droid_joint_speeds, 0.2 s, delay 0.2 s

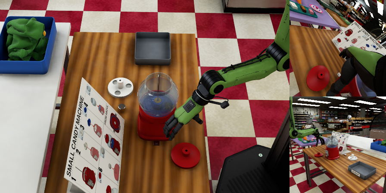R joints -1 -4 95 -57 -7, 479 -120 154, 0 0 -100, 100 10 0, 96, tips 15 -23 117, 21 115 119, 4 117 119, -12 117 115. Torso joints 897. Base. Camera 993 611 1406, -27 -58 -77, -91 42 1

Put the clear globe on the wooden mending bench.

[0.19, 0.18, 0.60, -0.78, 0.36, 0.00, 0.000, 0.007, 0.005, 0.000, 0.008, -0.009, 0.000, -0.009, 0.005, 0.000, 0.000, 0.000, 0.000, 0.000, 0.000, 0.00]
